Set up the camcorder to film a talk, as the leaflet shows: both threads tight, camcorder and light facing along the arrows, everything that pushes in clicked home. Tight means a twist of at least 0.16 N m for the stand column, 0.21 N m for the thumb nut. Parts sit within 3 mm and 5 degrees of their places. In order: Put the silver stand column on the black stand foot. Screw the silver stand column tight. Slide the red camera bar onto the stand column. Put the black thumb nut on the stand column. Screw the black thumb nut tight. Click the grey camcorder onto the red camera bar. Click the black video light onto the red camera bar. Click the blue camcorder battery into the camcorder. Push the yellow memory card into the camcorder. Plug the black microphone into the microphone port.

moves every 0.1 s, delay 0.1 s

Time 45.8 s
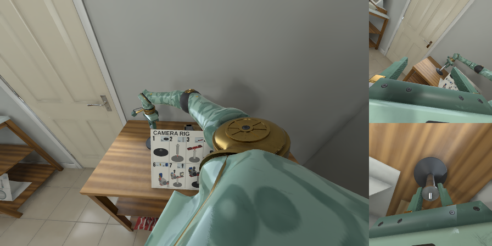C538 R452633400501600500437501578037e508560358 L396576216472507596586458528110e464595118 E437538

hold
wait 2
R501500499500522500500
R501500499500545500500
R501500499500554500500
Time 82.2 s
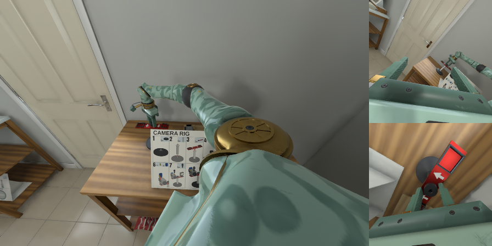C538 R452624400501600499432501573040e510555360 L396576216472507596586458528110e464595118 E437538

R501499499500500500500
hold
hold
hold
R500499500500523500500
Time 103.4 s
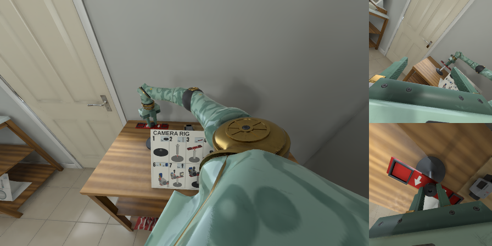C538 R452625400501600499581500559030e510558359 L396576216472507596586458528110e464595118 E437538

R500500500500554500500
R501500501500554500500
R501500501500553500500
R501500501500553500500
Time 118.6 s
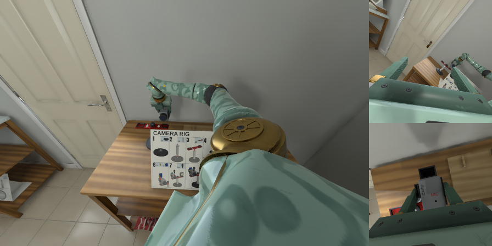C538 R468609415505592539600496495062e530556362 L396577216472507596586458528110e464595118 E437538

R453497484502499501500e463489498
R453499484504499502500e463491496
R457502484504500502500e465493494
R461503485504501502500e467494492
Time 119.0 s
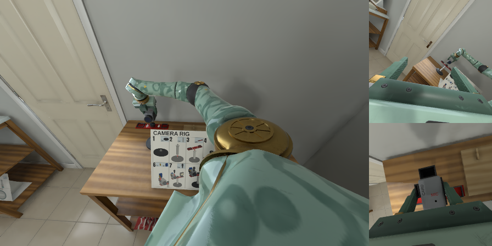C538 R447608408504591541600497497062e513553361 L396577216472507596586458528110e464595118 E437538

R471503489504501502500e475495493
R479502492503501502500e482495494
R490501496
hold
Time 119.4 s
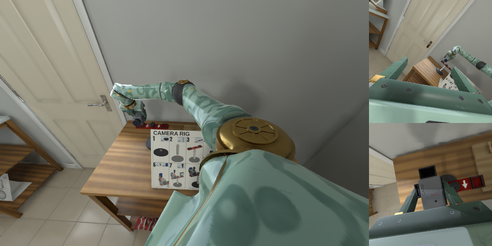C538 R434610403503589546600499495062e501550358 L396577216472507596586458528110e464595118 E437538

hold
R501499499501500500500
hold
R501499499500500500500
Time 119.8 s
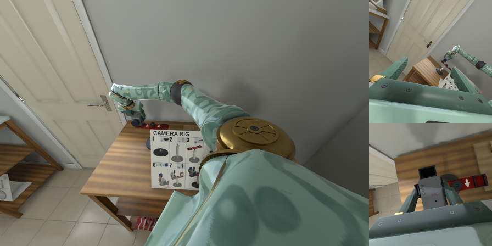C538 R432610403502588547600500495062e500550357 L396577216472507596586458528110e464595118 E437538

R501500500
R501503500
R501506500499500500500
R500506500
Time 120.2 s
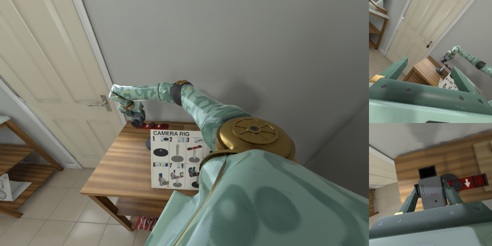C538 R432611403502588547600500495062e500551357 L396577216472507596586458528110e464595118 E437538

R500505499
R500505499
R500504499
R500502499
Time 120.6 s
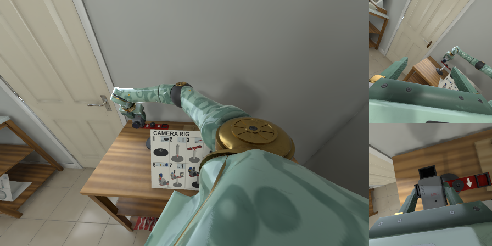C538 R433614403502589546600500495062e500552357 L396577216472507596586458528110e464595118 E437538

hold
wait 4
R500498499
hold
hold
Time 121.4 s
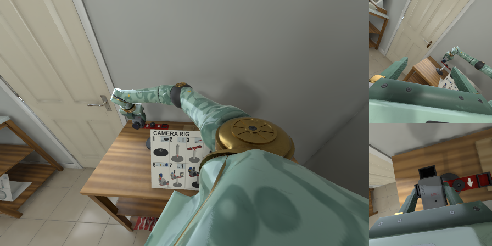C538 R432615403502589546600500495062e500553357 L396577216472507596586458528110e464595118 E437538

hold
R500500500
R500501500
R500503499
R501504500
R501506500
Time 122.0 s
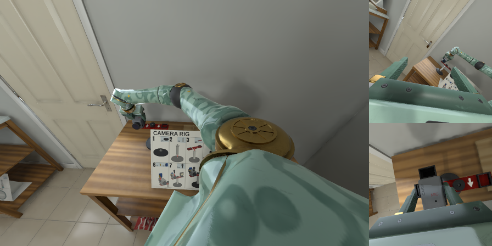C538 R432615403503589546600500495062e499553357 L396577216472507596586458528110e464595118 E437538

R501508501
R501510501
R501512501
hold
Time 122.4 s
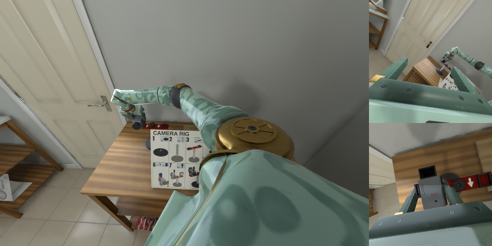C538 R432616403502588547600500495062e499553357 L396577216472506596586458528110e463595119 E437538

hold
R500507501
R500504501
R500500500
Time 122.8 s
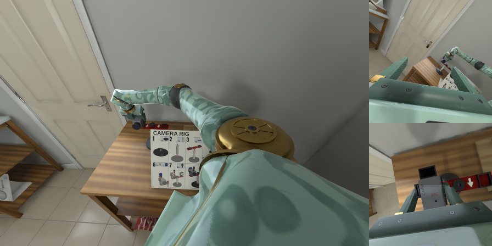C538 R432616403503589546600499495062e498553357 L396577216472506596586458528110e464595119 E437538

R501497500
R500496500
hold
hold
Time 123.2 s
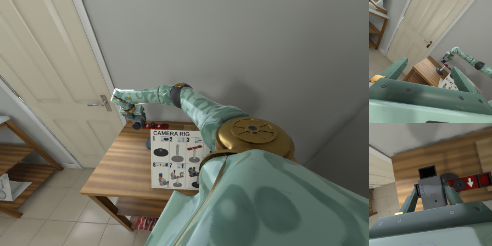C538 R433615403503589546600499495062e499553357 L396577216472507596586458528110e464595118 E437538

R501498499500500500500
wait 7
R501499499500500500513
hold
hold
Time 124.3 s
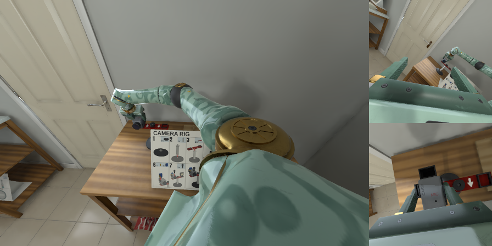C538 R433616403503589546600500495062e500553357 L396577216472507596586458528110e464595118 E437538

hold
R500497500
R500486498
R501475496
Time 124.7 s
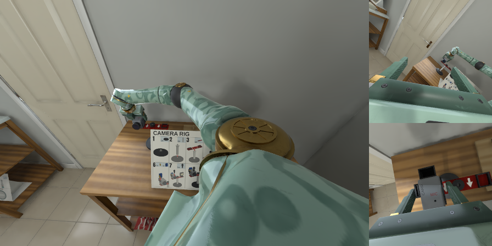C538 R433615403503589546600500495075e500553357 L396577216472507596586458528110e464595118 E437538

R507472496500501500500
R517475499499504500500
R532485504498507500500
R544496509498510500497
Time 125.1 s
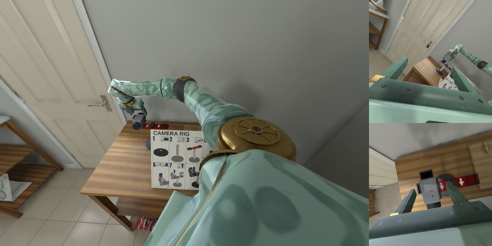C538 R436604401504589546600500493075e504547359 L396577216472507596586458528110e464595118 E437538

R551502511498512500500
R554504510498512499500
R553505510499512499500
R554506511499513499494
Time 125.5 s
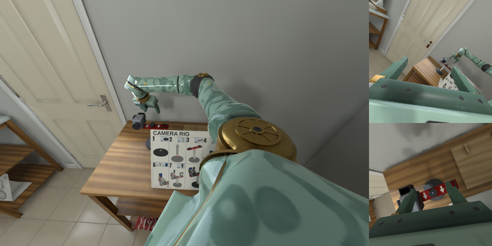C538 R457603405511590542597500477072e520546362 L396577216473507596586458528110e464595118 E437538

R554506511499512499500
R554506511499512499497
R553506510499512499500
R552506510500512499496
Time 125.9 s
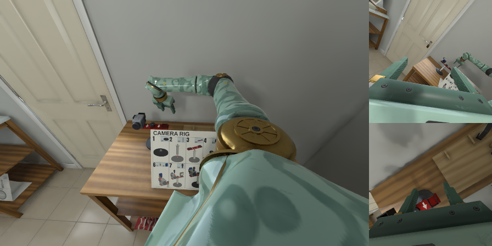C538 R481605410519590539591498459063e537546362 L396577216473507596586458528110e464595118 E437538

R552506511500513499500
R552506510500512499496
R553506510501512499500
R551506510501512498497
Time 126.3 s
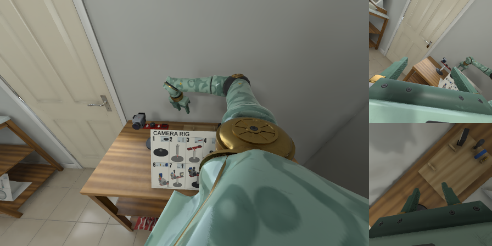C538 R501608415526590535583498444055e550546359 L396577216473507596586458528110e464595118 E437538

R551507510501512498500
R552509511502511499497
R551512510502511498500
R550516510502511498500
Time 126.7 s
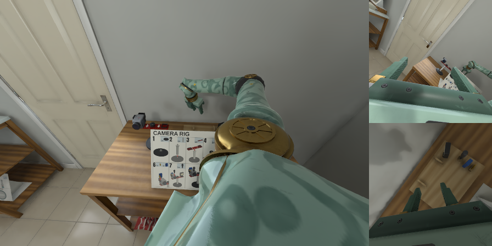C538 R524611419534589531572497430049e560545356 L396577216472507596586458528110e464595118 E437538

R548520510502511498500
R546523510502511498497
R544526509502510498500
R542529508503509499500
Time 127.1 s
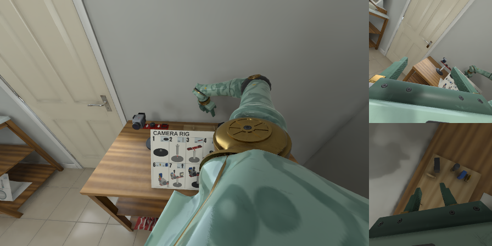C538 R548620424543587527557497418046e563545354 L396577216472507596586458528110e464595118 E437538

R538530507503508499500
R531529506502506498500
R523524505502505499500
R514516504501503500500
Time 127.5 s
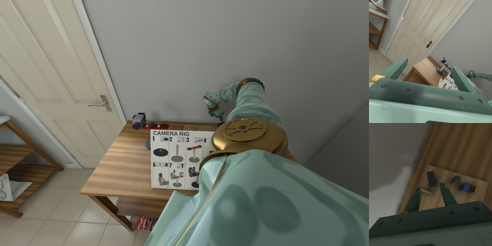C538 R566634428548584524546499411046e558548356 L396577216472507596586458528110e464595118 E437538

R507508501
hold
hold
hold
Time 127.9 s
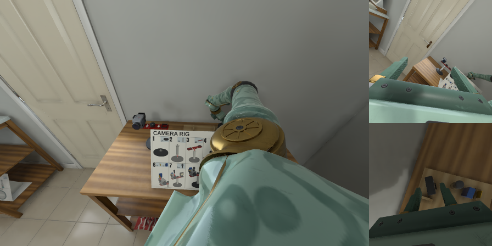C538 R570638428549584523543500410046e556551357 L396577216472507596586458528110e464595118 E437538

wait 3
R499500500
hold
hold
R501501501
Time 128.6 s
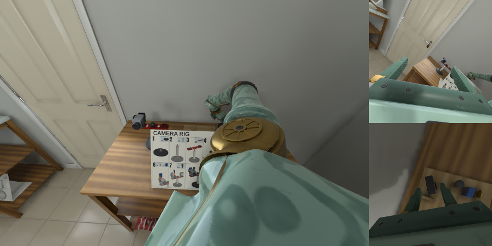C538 R569638429549584523543500410046e555551357 L396577216472507596586458528110e464595118 E437538

R503510503
R505519504500500499500
R505522504
R506520504
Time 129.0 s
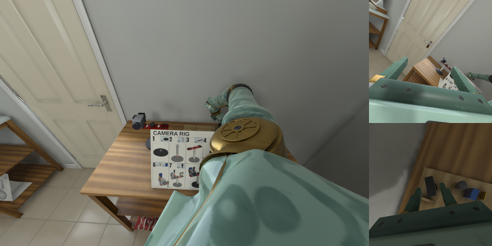C538 R571643430549584523543500410046e551555358 L396577216472507596586458528110e464595118 E437538

R506516503
R505512502
R502507501
hold
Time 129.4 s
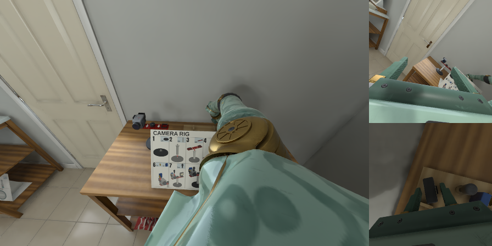C538 R573650431549584523543500410046e545563358 L396577216472507596586458528110e464595118 E437538

hold
R500499500500500500460
R500500500500500500460
R500500500500500500465
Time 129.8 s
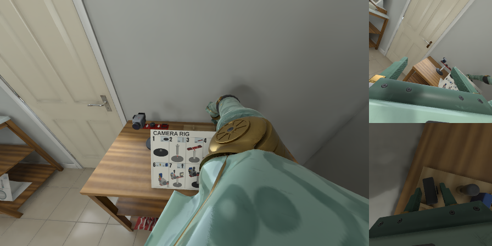C538 R573651431549584523543500410035e544564358 L396577216472507596586458528110e464595118 E437538

hold
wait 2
R499488500
R498476499499498501500
R495470497497495502500
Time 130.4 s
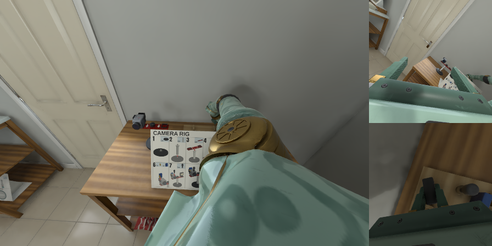C538 R573649431549584524544500410023e546562358 L396577216472507596586458528110e464595118 E437538

R489468495494492502500
R481468494491486502500
R474467493489480504500
R468465491488476505500
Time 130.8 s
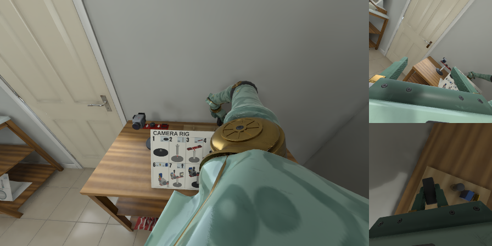C538 R568635430544587523556494417023e557550357 L396577216472507596586458528110e464595118 E437538

R465465490487473506500
R463470490488472506500
R462476491489471506500
R463481491490470507500
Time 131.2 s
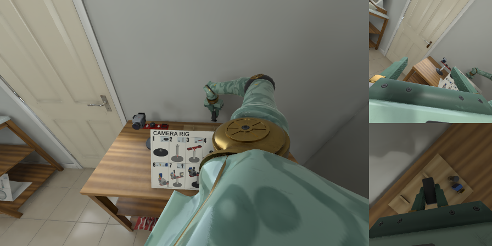C538 R553621426528594520584487447023e566544353 L396577216472506596586458528110e464595118 E437538

R462483490491469507500
R463486489493470507500
R463489490495470508500
R462490490496469509500
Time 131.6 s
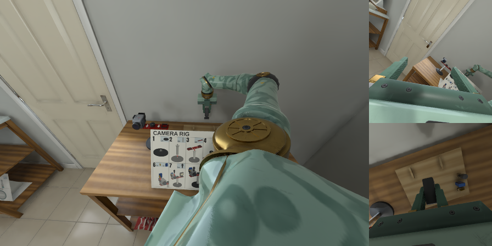C538 R536613421510598516599492491023e567542352 L396577216472507596586458528110e464595118 E437538

R462491490498469508500e500504502
R463493490499470508500
R462493490500470509500
R463494490502470510500
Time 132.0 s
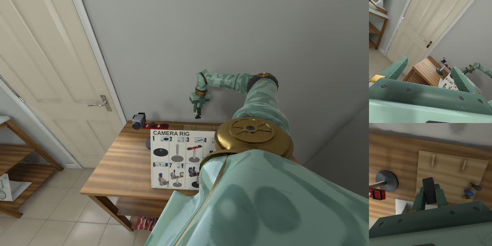C538 R520609417490599512593504538023e566543352 L396577216472507596586458528110e464595118 E437538

R464495490504470510500
R463496490505470510500
R463497490506471510500
R463499490508472510500
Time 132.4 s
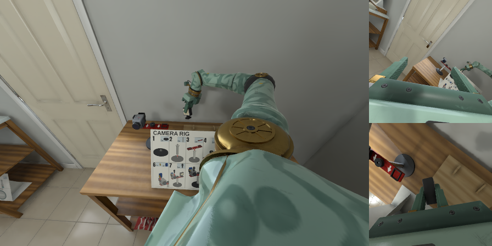C538 R505607413473596508569513572023e564543353 L396576216472507596586458528110e464595118 E437538

R463500490509472511500
R465500491510474511500
R469500492510477510500
R476500493508482508500
